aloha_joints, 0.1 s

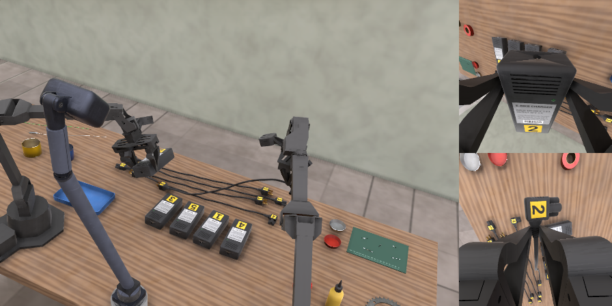R joints 29 46 10 -1 128 -62, 490 -231 256, -6 -5 -100, -100 -1 6, 9. L joints 50 -12 102 9 66 59, 284 164 249, 16 -40 -90, -16 89 -42, 65. Camera -580 -531 1072, 75 36 -56, 50 -86 10
[0.866, -0.211, 1.784, 0.151, 1.150, 1.031, 0.98, 0.513, 0.810, 0.169, -0.016, 2.237, -1.078, 0.14]

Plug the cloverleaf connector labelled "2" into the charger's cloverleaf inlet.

[0.855, -0.234, 1.731, 0.303, 1.108, 1.011, 0.89, 0.477, 0.775, 0.114, 0.160, 2.227, -0.952, 0.00]
